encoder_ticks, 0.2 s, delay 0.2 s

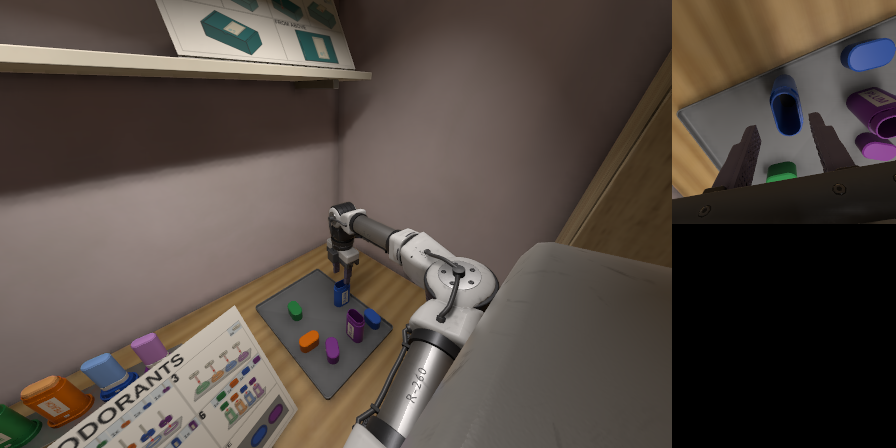R joints 88 103 -100 80 -75 82 88, 632 -448 132, 1 0 -100, -99 14 -1, 50. Torso joints 688. Base. Head -42 31. Camera 237 -61 654, 64 -58 -51, -67 -74 0
3054,3224,905,2962,1197,2979,3048,50,688,0,0,2048,1565,2396

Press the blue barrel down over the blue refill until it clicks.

3053,3219,900,2965,1190,2971,3052,50,688,0,0,2048,1565,2396
